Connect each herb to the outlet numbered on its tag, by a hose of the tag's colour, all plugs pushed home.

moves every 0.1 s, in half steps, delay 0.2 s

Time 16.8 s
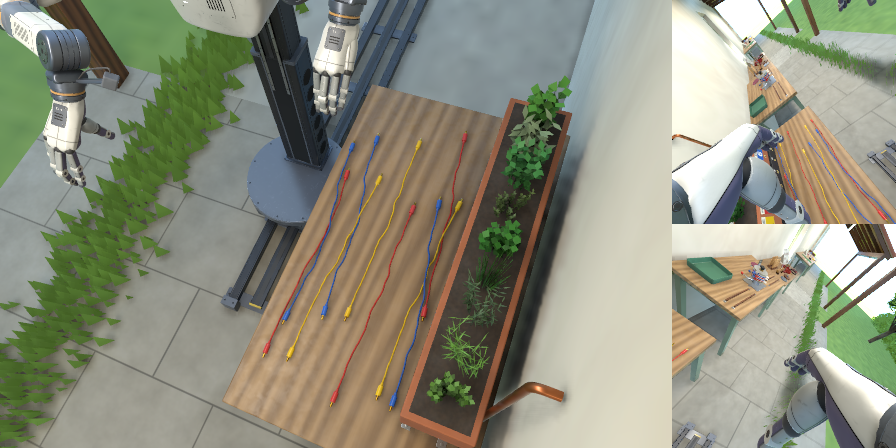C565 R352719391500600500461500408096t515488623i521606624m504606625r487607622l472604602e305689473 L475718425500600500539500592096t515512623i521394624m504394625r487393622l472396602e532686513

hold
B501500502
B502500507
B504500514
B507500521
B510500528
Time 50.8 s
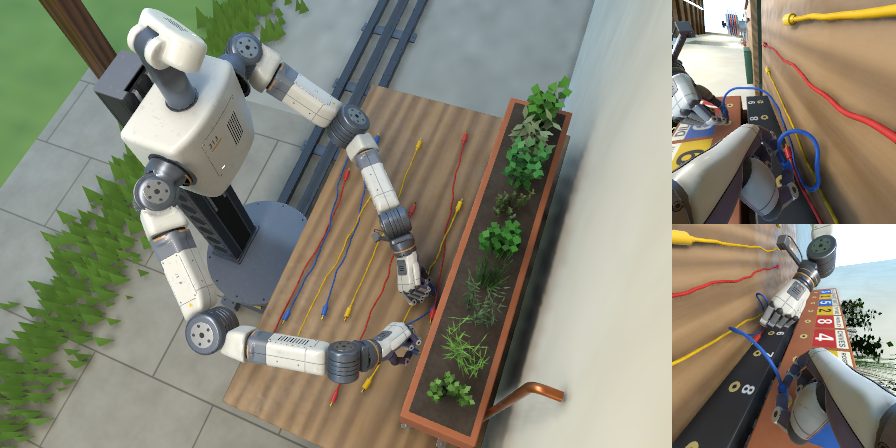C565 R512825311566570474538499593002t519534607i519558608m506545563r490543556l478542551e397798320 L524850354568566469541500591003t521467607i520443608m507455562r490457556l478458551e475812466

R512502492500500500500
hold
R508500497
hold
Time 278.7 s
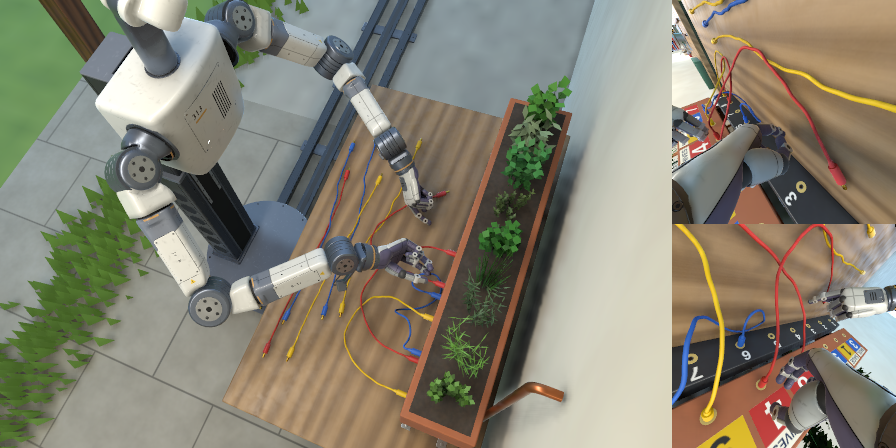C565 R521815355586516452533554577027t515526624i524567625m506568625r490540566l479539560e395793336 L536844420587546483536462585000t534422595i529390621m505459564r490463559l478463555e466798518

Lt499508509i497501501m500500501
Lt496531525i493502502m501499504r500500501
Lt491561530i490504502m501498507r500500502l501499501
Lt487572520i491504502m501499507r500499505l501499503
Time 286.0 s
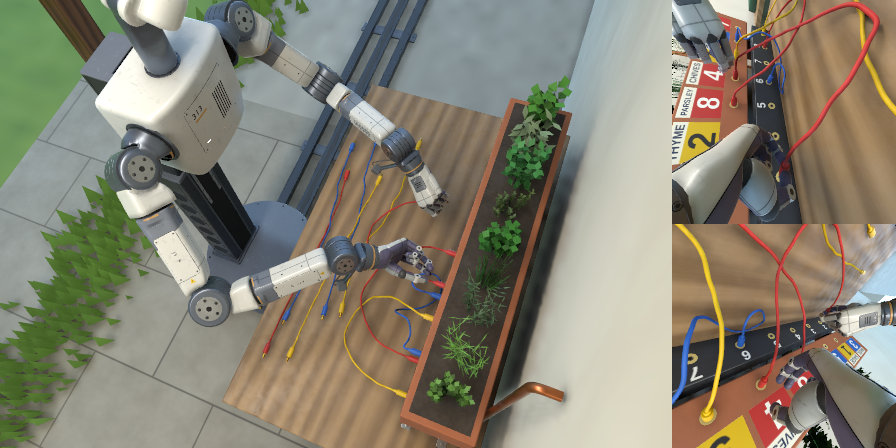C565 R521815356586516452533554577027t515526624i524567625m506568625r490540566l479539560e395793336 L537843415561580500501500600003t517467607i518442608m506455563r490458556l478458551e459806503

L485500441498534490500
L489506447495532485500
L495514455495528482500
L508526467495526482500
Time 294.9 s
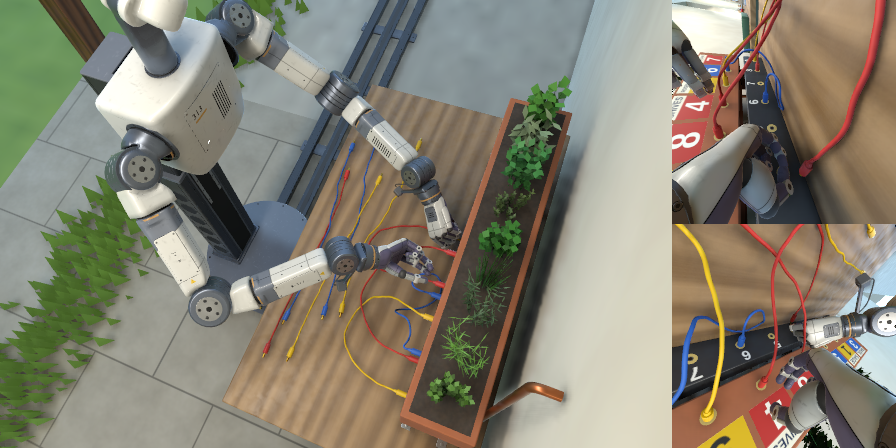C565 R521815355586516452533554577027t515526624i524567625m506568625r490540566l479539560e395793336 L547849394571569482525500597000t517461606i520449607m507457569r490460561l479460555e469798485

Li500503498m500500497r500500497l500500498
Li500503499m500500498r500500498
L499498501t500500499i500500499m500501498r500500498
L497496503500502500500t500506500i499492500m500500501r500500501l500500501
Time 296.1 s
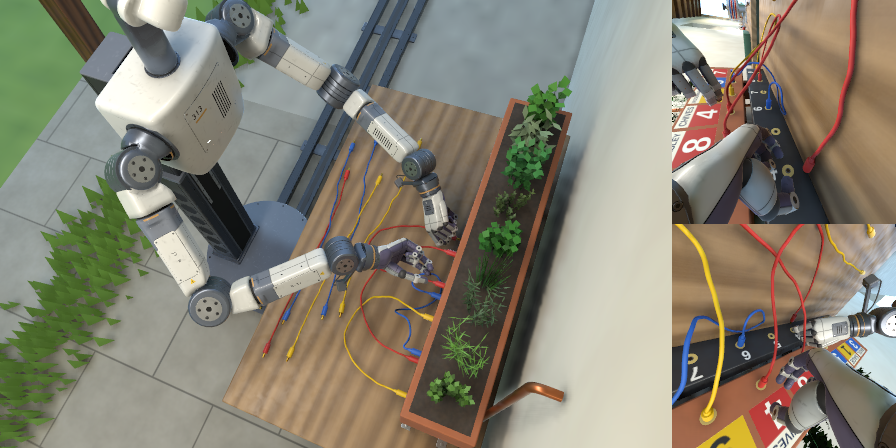C565 R521815355586516452533554577027t515526624i524567625m506568625r490540566l479539560e395793336 L545846396569567474535500594016t517475606i517431608m507457574r490460566l479461560e470797492

L497496503
hold
hold
L500502500
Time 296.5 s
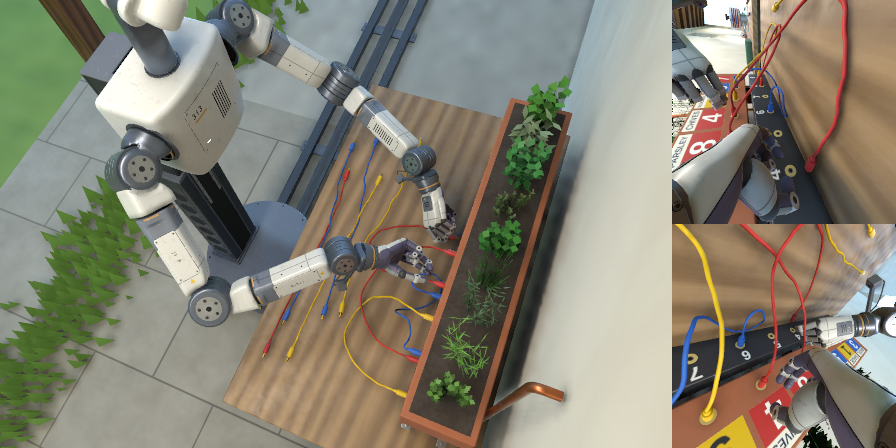C565 R521815355586516452533554577027t515526624i524567625m506568625r490540566l479539560e395793336 L544845397569567472537500593016t517475606i517431608m507457574r490460566l479461560e470797493

L504514498
L505530497
L508544497500498500500
L507550495t500495500i500505500
L505542497
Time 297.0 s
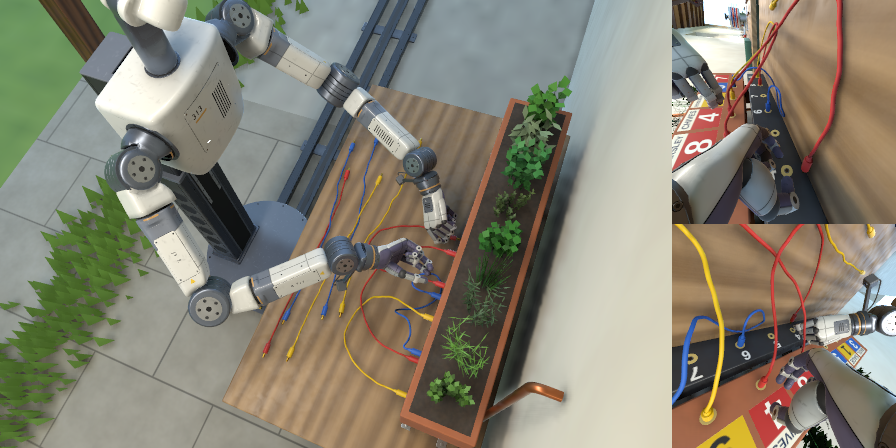C565 R521815356586516452533554577027t515526624i524567625m506568625r490540566l479539560e395793336 L545848397569567472537500593016t517475606i517431608m507457574r490460566l479461560e470798491

L501530499i501505500
L500516500i501505500
Lt500499500i500505500
L500502500t500498500i500505500
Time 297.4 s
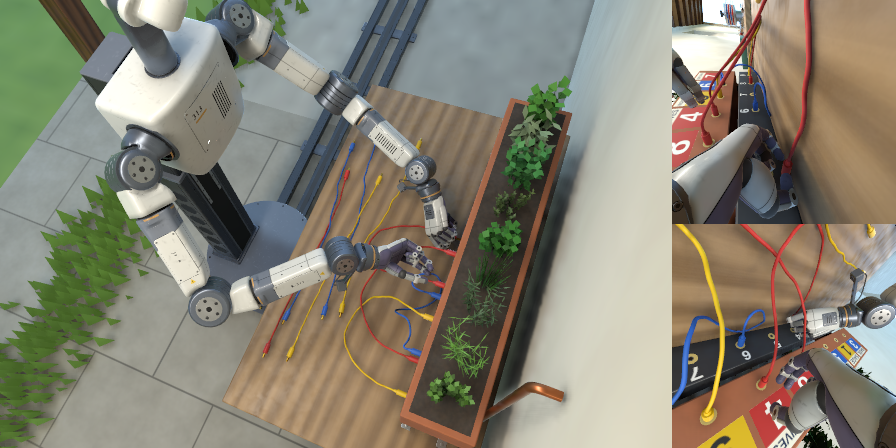C565 R521815355586516452533554577027t515526624i524567625m506568625r490540566l479539560e395793336 L546857396569567473537500593008t517470606i518437608m507457574r490460566l479461560e468799485

Lt500497500i500505500
Lt501496500i501505500
L501502501t500501499i500501499
Lt501497498i501504497m500500499r500499498l500500499
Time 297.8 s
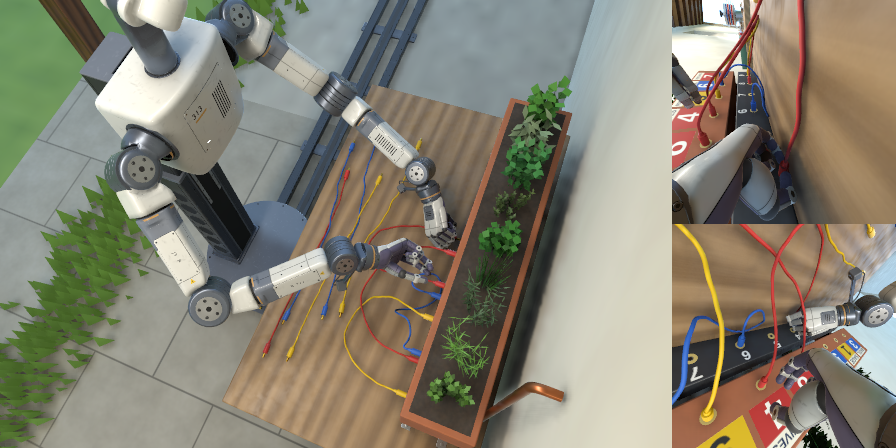C565 R521815356586516452533554577027t515526624i524567625m506568625r490540566l479539560e395793336 L546857396569567472537501593004t517468606i518441608m507457574r490460566l479461560e468799485

Lt501492495i502508494m500500497r500500497l501500497
Lt501489495i502511494r500500497
Lm500500497r500500497l501499497
Lt501489495i502512494m500500497r500500497l501500497
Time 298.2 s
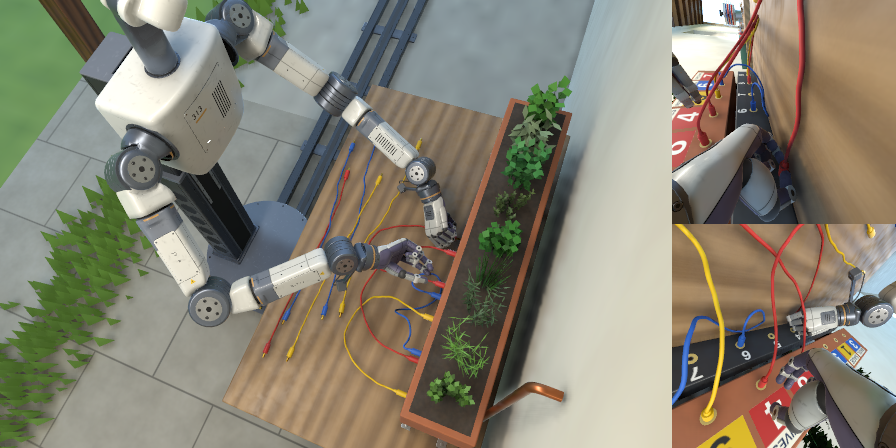C565 R521815356586516452533554577027t515526624i524567625m506568625r490540566l479539560e395793336 L546857396569567473536500593003t518467606i519442607m507457572r490460564l479461558e468799485

Lt501490495i502511494m500500497r500500497l500500498
Lt501489495i502512494m500500497r500500497l500500498
Lm500500497r500500497l500500498
Lm500500497l500499498
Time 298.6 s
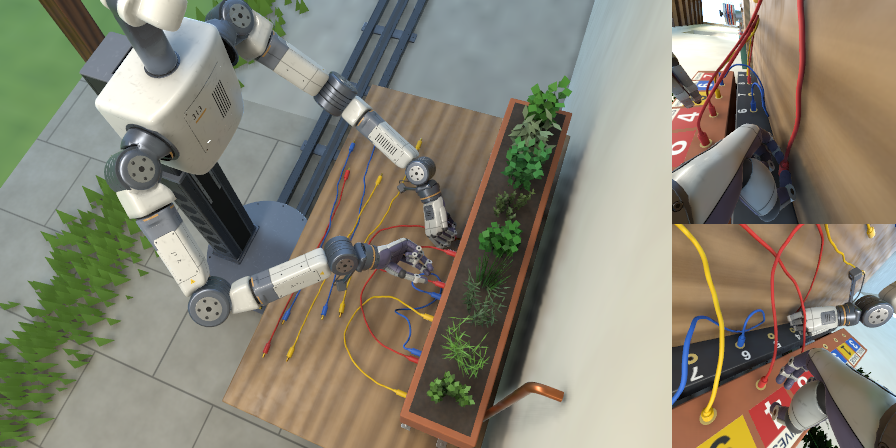C565 R521815356586516452533554577027t515526624i524567625m506568625r490540566l479539560e395793336 L546857396569567473537500593002t518467606i518442608m507457568r490460560l479461555e468799485

Lt501489494m500500497r500499498l500499498
L500502500
L492496503m500499498l500499499
L482490505i502512493r499499499
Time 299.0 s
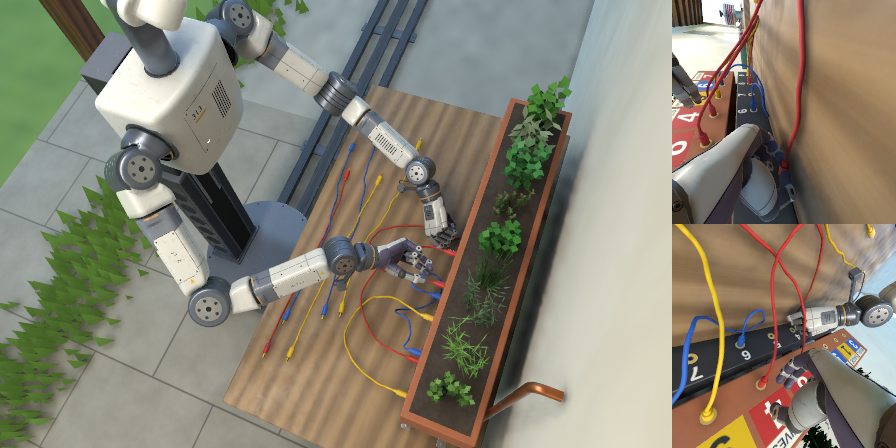C565 R521815356586516452533554577027t515526624i524567625m506568625r490540566l479539560e395793336 L546857396569567473537500593002t518467606i518442608m507457564r491459557l479460552e468799485

L476478503t501491495i502510494m500498499l500499499
L474472499500502500500t500495497i501507496r499499499
L479470497500504500500t500496498i501506497r500498499
L486474495500506500500
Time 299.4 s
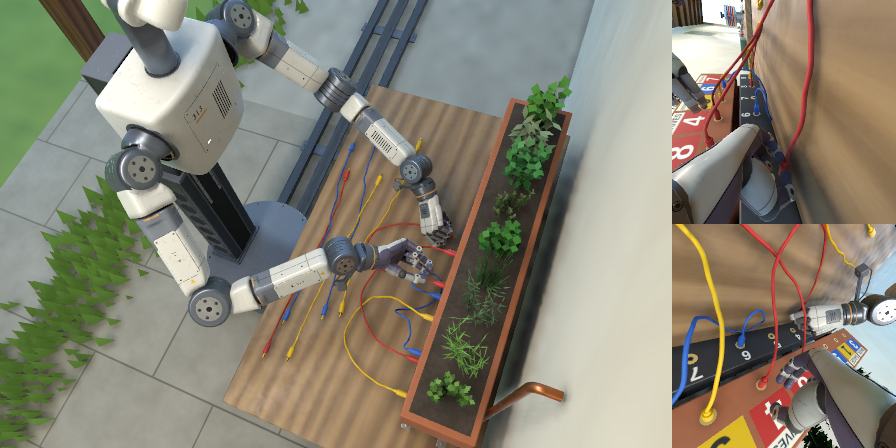C565 R521815356586516452533554577027t515526624i524567625m506568625r490540566l479539560e395793336 L541853397569567472537500593003t518467606i518442608m507455563r490459556l478458551e467800491

L493486496
L497494497
hold
hold
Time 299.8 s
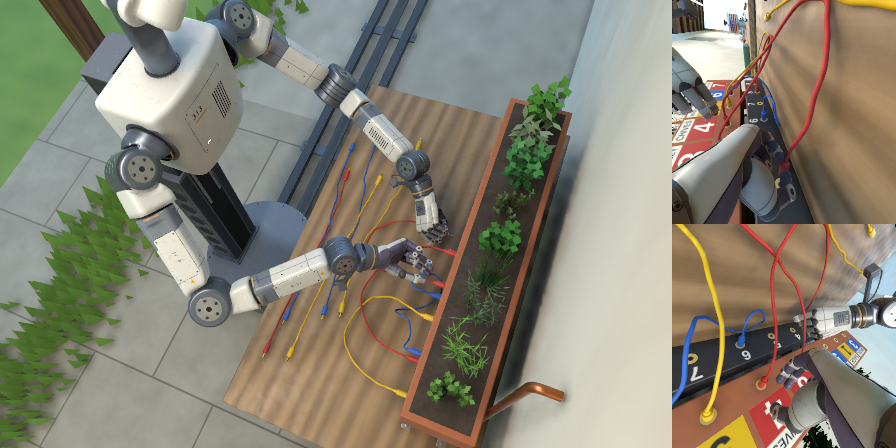C565 R521815355586516452533554577027t515526624i524567625m506568625r490540566l479539560e395793336 L539850396568567471539500592003t518467607i518442609m507455563r490457556l478458551e467800494

L514500494503502505500
L528500487505504510500
L530498484503504508500t500495497i501506496
L523502489503504505500t500496497
L514500494
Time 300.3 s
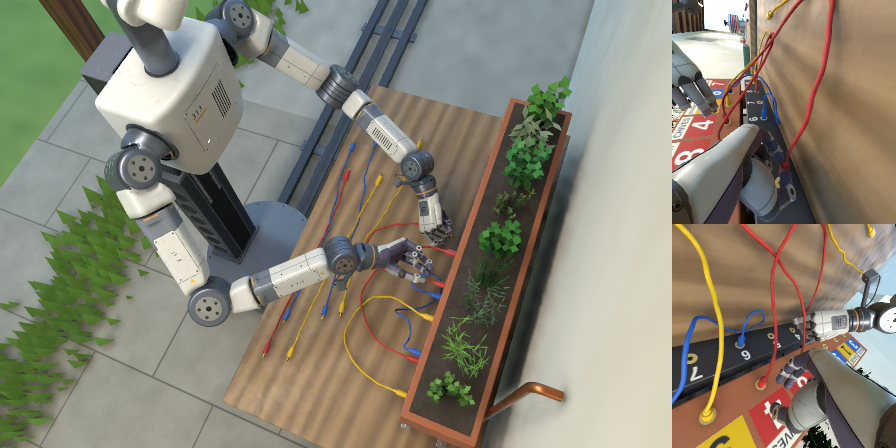C565 R521815356586516452533554577027t515526624i524567625m506568625r490540566l479539560e395793336 L543850395565570471541500591003t518467607i518442609m507455563r490457556l478458551e470796487

L507498498i501506497
Lt500496498
L504500498
hold
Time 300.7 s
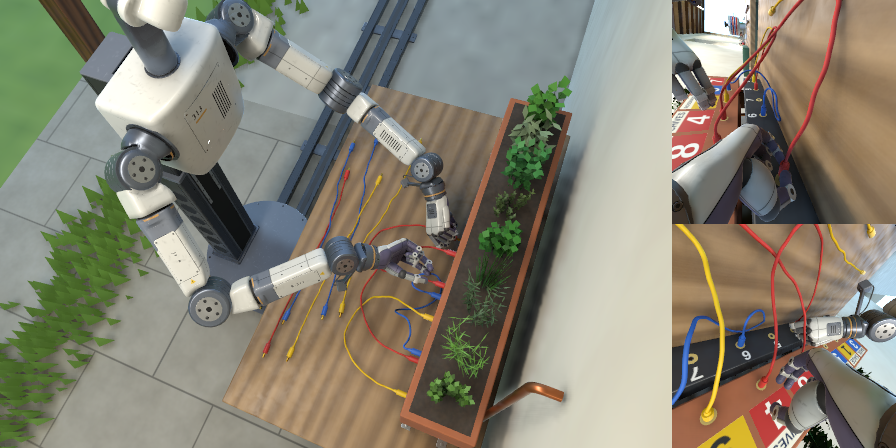C565 R521815355586516452533554577027t515526624i524567625m506568625r490540566l479539560e395793336 L545850393563571471542500591003t518467606i518442608m507455563r490457556l478458551e471795484

L501500499
Li501507496
Lt500494497i502508496
Lt499496498i501506497
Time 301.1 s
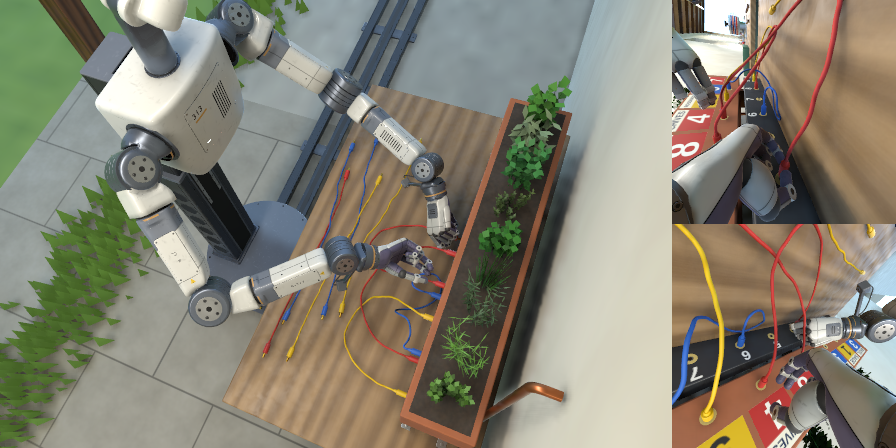C565 R521815356586516452533554577027t515526624i524567625m506568625r490540566l479539560e395793336 L546850393564571471542500591003t518467606i518442608m507455563r490457556l478458551e472794484

L503500500
L506500500
Lt500495497i502507496
L504500498t500493496i502508495
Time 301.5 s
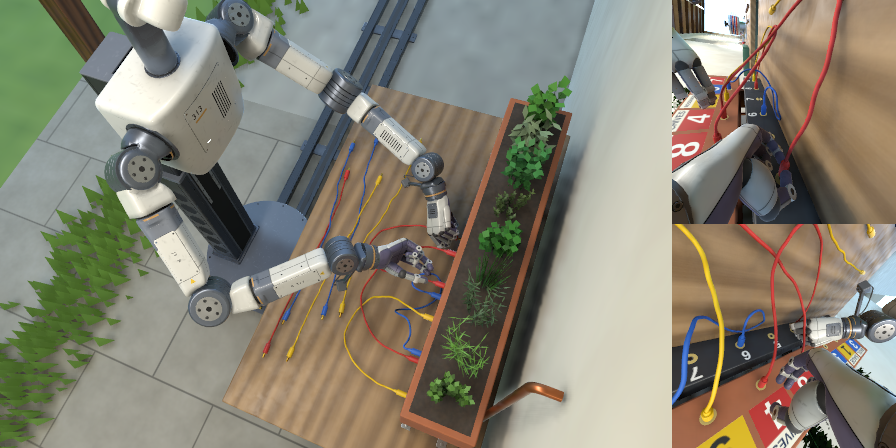C565 R521815356586516452533554577027t515526624i524567625m506568625r490540566l479539560e395793336 L546850393564571471542500591003t518467606i518442608m507455563r490457556l478458551e472794484

Lt500492496i502509495
Lt499491495i501510494
Lt500487493i502514492m500501501l500500501
Lt501479487i504521485r500500501
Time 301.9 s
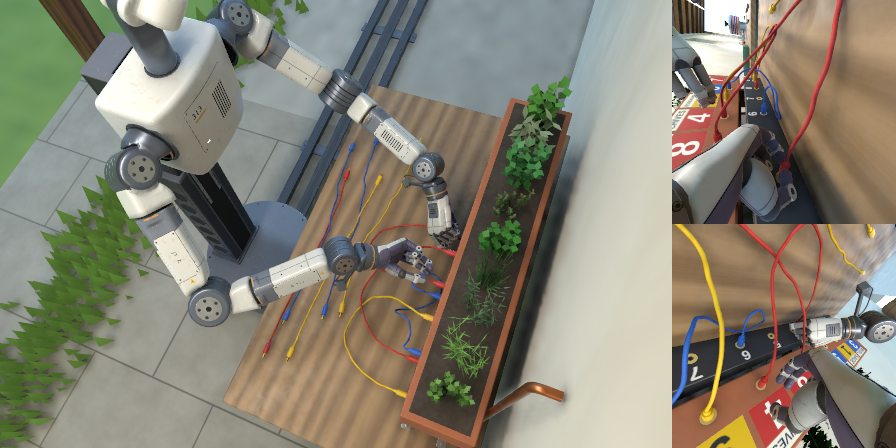C565 R521815356586516452533554577027t515526624i524567625m506568625r490540566l479539560e395793336 L546850393564571471542500591003t518467606i519442608m507455563r490457556l478458551e472794484

Lt503473481i506525479
hold
L504500498t503472480i506526479r500500499
L507500498m500499499l500500499
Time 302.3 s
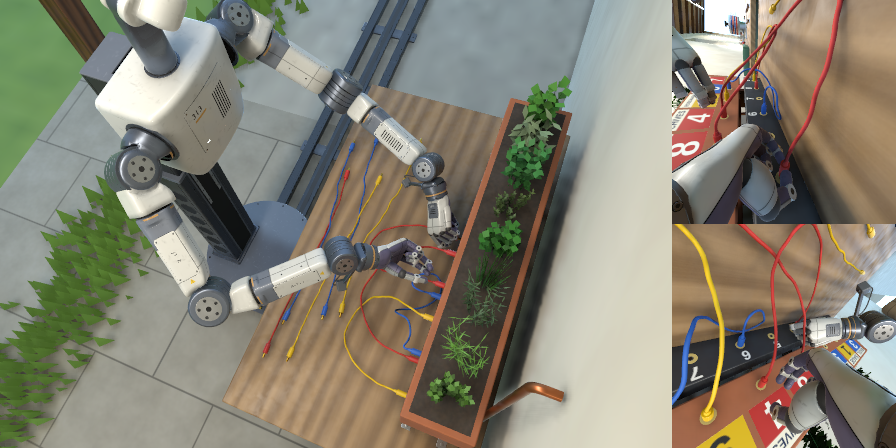C565 R521815356586516452533554577027t515526624i524567625m506568625r490540566l479539560e395793336 L546850393564571471542500591003t518467606i519442608m507455563r490457557l478458551e472794484

L511502497
L512502495
L515500495
hold
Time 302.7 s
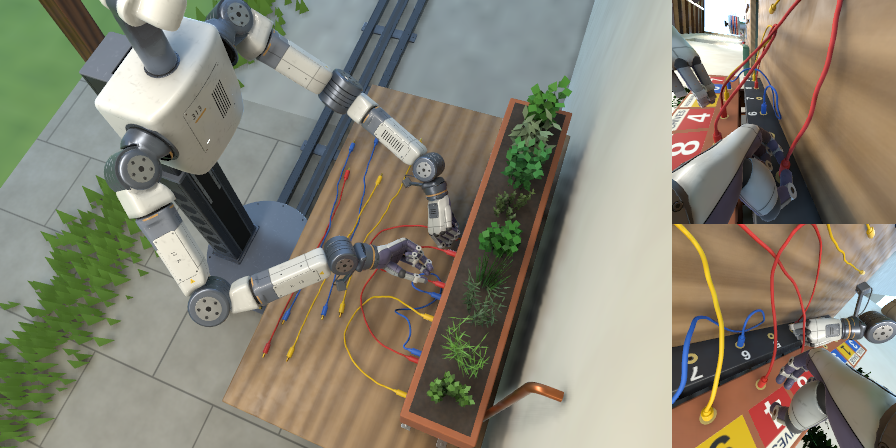C565 R521815356586516452533554577027t515526624i524567625m506568625r490540566l479539560e395793336 L546850393563571471542500591003t519466607i519442608m507455563r490457556l478458551e472794483

hold
hold
hold
L506500500
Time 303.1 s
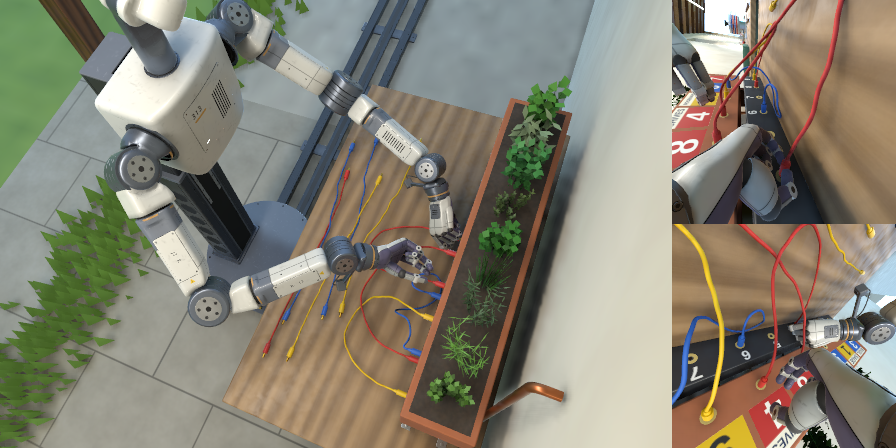C565 R521815356586516452533554577027t515526624i524567625m506568625r490540566l479539560e395793336 L547850393563571470542500591003t520466607i519442608m507455563r490457556l478458551e472793481

L503500500t500478486i504522485
Lt500492496i502508496
Lt500501500i500499500
L501500499t500503500i499497500
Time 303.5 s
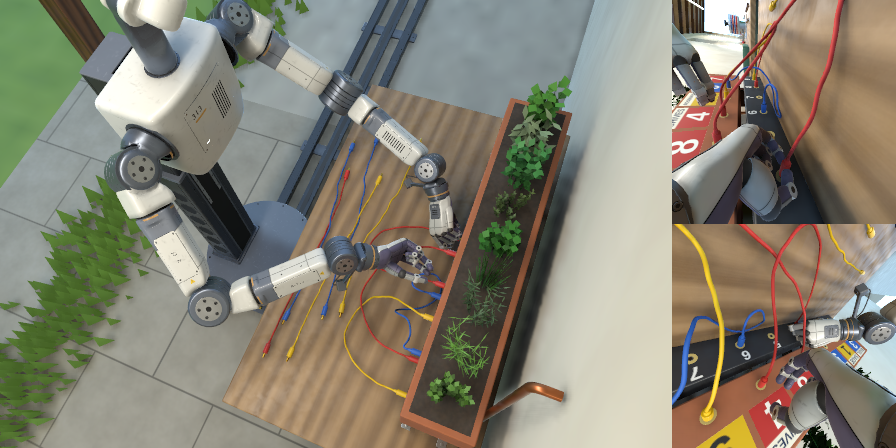C565 R521815356586516452533554577027t515526624i524567625m506568625r490540566l479539560e395793336 L547850393564571471542500591003t520466607i519442608m507455563r490457556l478458551e472793482

Lt500505500i499494500
L500500500t498511499i498489499m500501505r500500503l501501504
L496496502t498507500i499491500m500502507r500501504l501501503
L484482509t498503500i499495500m500502507r500502507l501502506
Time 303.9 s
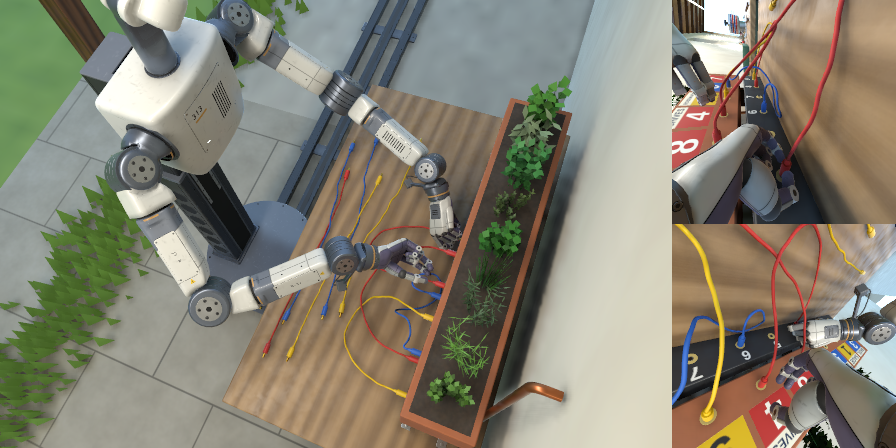C565 R521815355586516452533554577027t515526624i524567625m506568625r490540566l479539560e395793336 L548850393564571471542500591012t520472607i518436608m507455564r490457556l478459551e472793482

L470468513m499500506r500501504l500500503
L464464516t499499500i500501500m499500505r499499503l500500503
L467466513r500500502l500500502e501504552
L479480508r500500502e503500532
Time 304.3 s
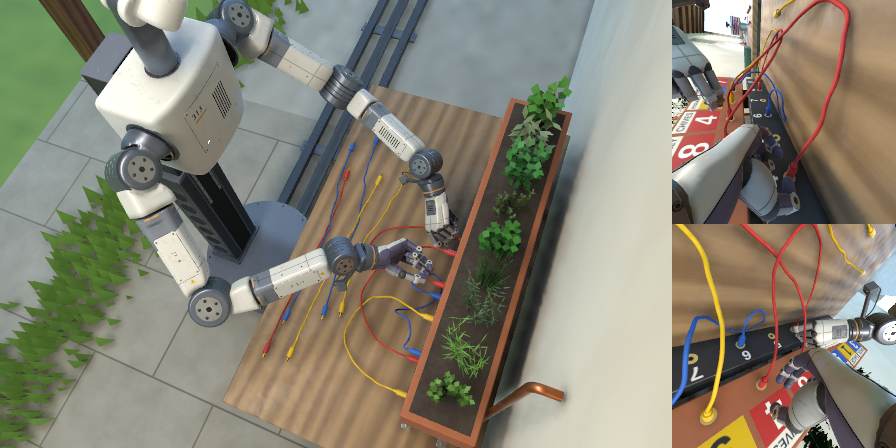C565 R521815356586516452533554577027t515526624i524567625m506568625r490540566l479539560e395793336 L542844395564571471542500591017t518475607i517431608m506456572r490459563l478460557e472795491

Le502498513
Lr500501501l501500501
Lr500501501
Lr500501501
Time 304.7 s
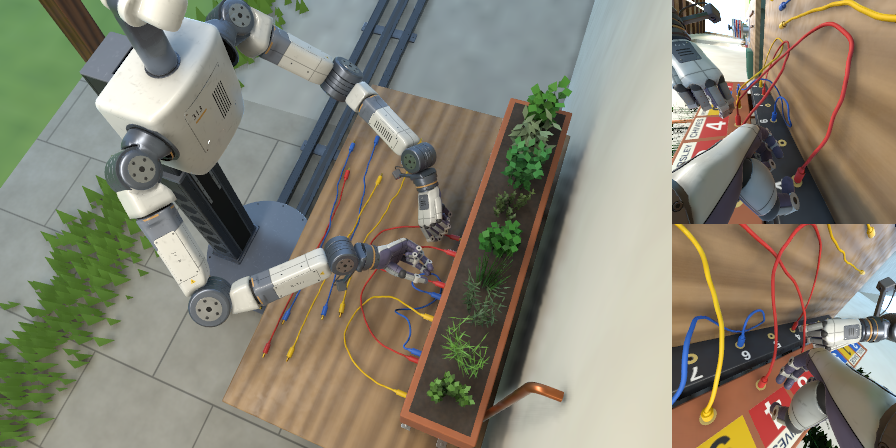C565 R521815355586516452533554577027t515526624i524567625m506568625r490540566l479539560e395793336 L540842396564571471542500591016t517475607i517432608m506457574r490459564l478460558e472795495

Ll500501501
Lt500500501i500499502m500500501r500500501
Lt501506509i499491511m500499512
Lt500519517i501477517m499487534
Lt499530515i504470513m499456547
Lt498530507i505476505m501442537
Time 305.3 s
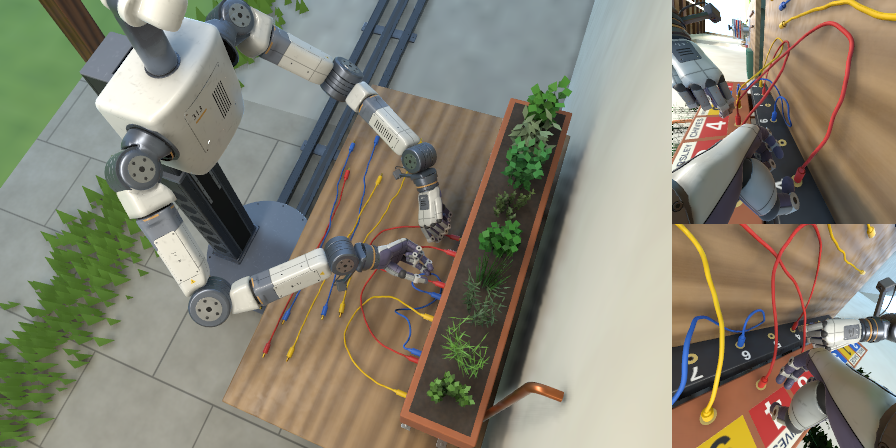C565 R521815355586516452533554577027t515526624i524567625m506568625r490540566l479539560e395793336 L540842396564571471542500591018t517476609i517429612m506457577r490460566l479461560e472795495

Li505489500m501459516
Lt499508498i504494499m501475501
Li502497499
hold
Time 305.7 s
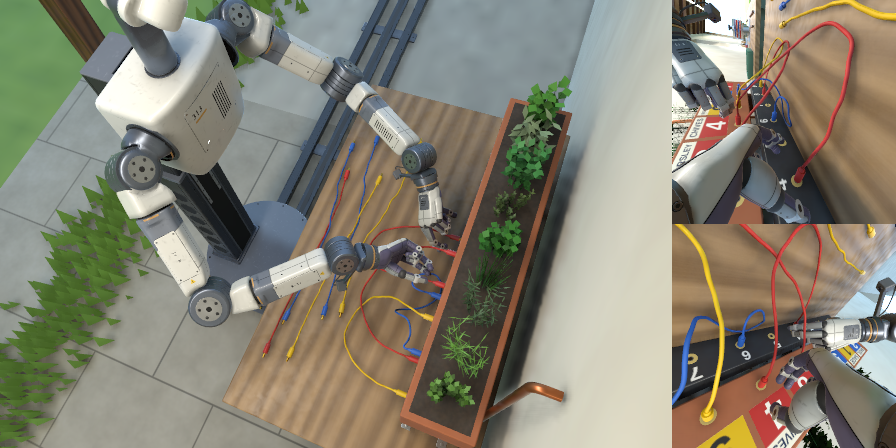C565 R521815355586516452533554577027t515526624i524567625m506568625r490540566l479539560e395793336 L540842396564571471542500591095t516510624i522397625m506404626r490460566l479461560e472795495

hold
L499500501503500494500t499490501i500506500m500507500
L499500501504502487500t499482501i500512500m500513500
L499502501506504481500t500483501i500512500m500513500
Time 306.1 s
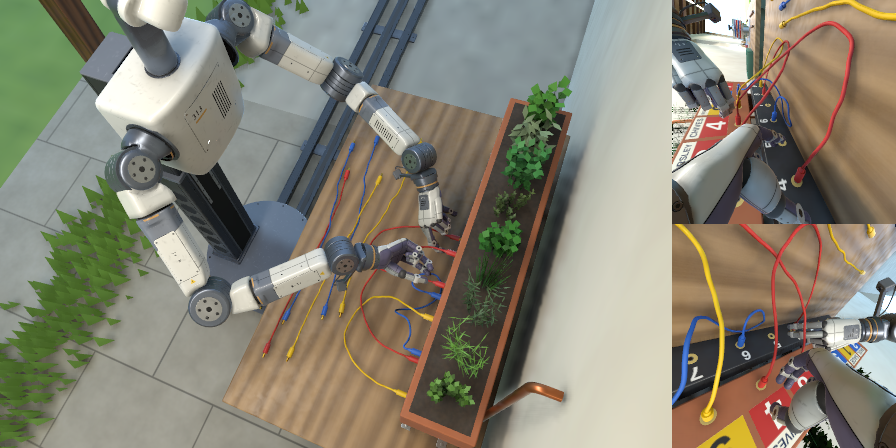C565 R521815355586516452533554577027t515526624i524567625m506568625r490540566l479539560e395793336 L540842396564571471542499591096t516512623i523396625m506394625r490460566l479461560e472795495

L497502503507504477500t500486500i500511500m500513500
L496502502507504477500t500486500i500513500m500512500
L496502502507504477500t500487500i500512500m500512500
L496502502510506477500t500488500i500512500m500512500
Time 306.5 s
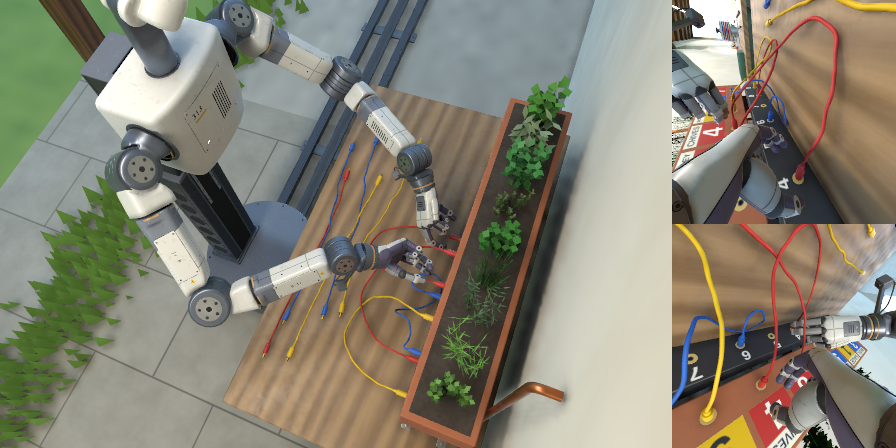C565 R521815355586516452533554577027t515526624i524567625m506568625r490540566l479539560e395793336 L540842396571564472543491590069t515493624i523410625m506409625r490460566l479461560e472796496

L496502502510506477500t500491500i500512500m501512500
L499500501509504475500t500493500i500511500m501512500
L497502503509504475500t500499500i500502500m500501500
L496502502509504475500t501489498i500505499m499505499r500500498l500499498
